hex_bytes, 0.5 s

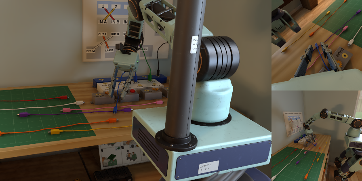R -48 434 1175, -19 68 -71, -97 0 26, 36. Base. Camera 501, 2 34 94, 100 -6 0

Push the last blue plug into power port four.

7847E19EB8DD804730CBE800800800
